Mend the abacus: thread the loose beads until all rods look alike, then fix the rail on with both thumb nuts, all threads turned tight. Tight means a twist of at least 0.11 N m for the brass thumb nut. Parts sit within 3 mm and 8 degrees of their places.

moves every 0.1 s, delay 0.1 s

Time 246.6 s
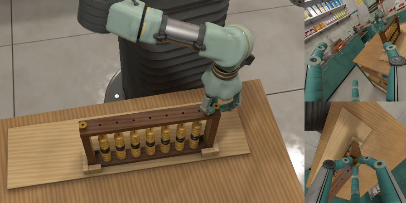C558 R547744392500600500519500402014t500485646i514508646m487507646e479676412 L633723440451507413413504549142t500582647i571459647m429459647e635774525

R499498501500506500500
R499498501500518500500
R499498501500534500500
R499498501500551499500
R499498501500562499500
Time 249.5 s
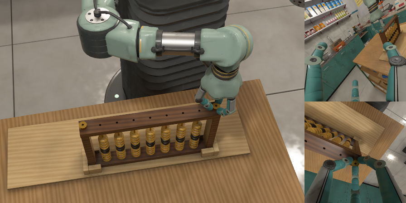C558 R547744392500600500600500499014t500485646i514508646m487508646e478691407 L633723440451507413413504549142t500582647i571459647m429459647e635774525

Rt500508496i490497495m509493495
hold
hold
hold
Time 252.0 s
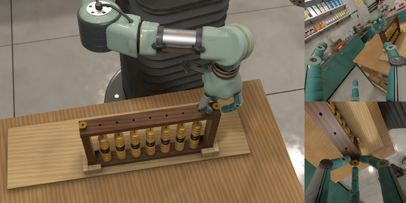C558 R547743392500600500574500567027t500478647i519511646m481511647e478687408 L633723440451507413413504549142t500582647i571459647m429459647e635774525

R499498501500430500500
R498499501500430500500
R498499501500430500500
R498499501500430500500
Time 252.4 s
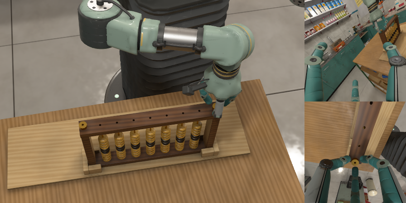C558 R547743392500600500503500600027t500478647i519511646m481511647e478685409 L633723440451507413413504549142t500582647i571459647m429459647e635774525

R499499501500430500500
R499498501500430500500
R499499501500430500500
R498499501500431500500
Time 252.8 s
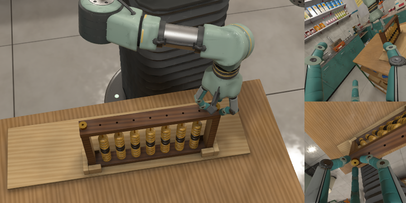C558 R547744392500600500430500571027t500478647i519511646m481511647e479682410 L633723440451507413413504549142t500582647i571459647m429459647e635774525

R498499500500431500500
R498499501500430499500
R498499501500430500500
R499498501500430500500
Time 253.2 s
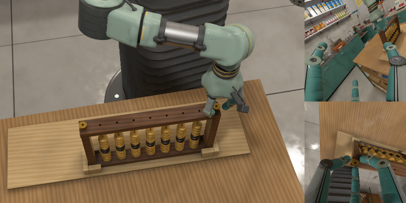C558 R547744392500600500401500489027t500478647i519511646m481511647e479679410 L633723440451507413413504549142t500582647i571459647m429459647e635774525

R499498500500430500500
R499499500500430500500
R499500501500430500500
R498500501500430500500
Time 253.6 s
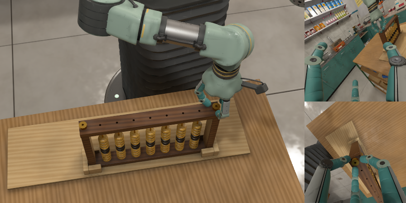C558 R547743392500600500432500427027t500478647i519511646m481511647e479677411 L633723440451507413413504549142t500582647i571459647m429459647e635774525

R498500501500436500500
R498500501500445500500
R499500501500461500500
R499500501500478500500
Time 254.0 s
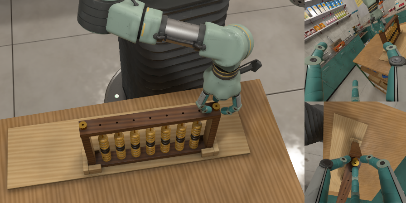C558 R547744392500600500500500400027t500478647i519511646m481511647e479676411 L633723440451507413413504549142t500582647i571459647m429459647e635774525

R499499501
hold
hold
hold
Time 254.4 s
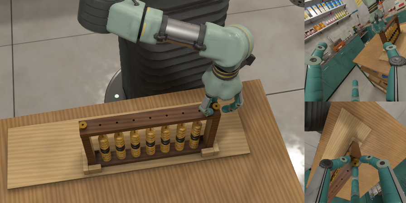C558 R547744392500600500519500402027t500478647i519511646m481511647e479676411 L633723440451507413413504549142t500582647i571459647m429459647e635774525

hold
R499499501t500504500i497498500m504498500
Rt500505500
Rt500505500i497498500m504498500
R499499501t500504500i496498500m504498500
Rt500501499i499499499m502499499
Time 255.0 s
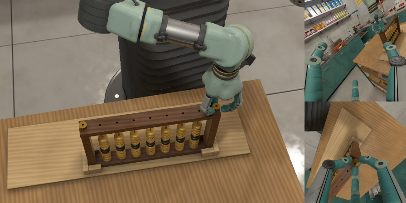C558 R547744392500600500519500402018t500484647i515509646m485509647e480676411 L633723440451507413413504549142t500582647i571459647m429459647e635774525

Rt500505497i494496497m507496496
Rt500508496i491494495m511494494
R499498501t500505498i495497498m506496497
R499498501500502500500t500505498i494497498m507496497
R499498501500511500500t500506498i493497497m508495496
R499498501500522500500t500507497i492496496m510494495
